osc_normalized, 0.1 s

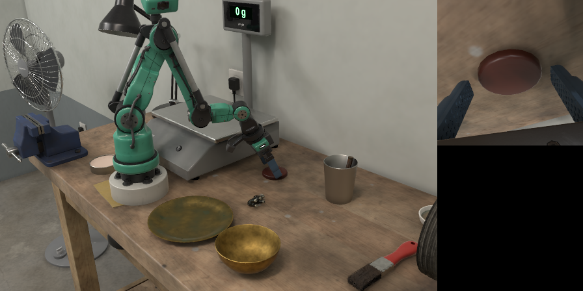R 327 90 29, 39 16 -91, -38 93 0, 76. Camera 346 -1017 571, -12 91 -40, 99 11 -5

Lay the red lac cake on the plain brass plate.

[0.013, 0.005, -0.016, 0.000, 0.000, 0.000, -1.00]
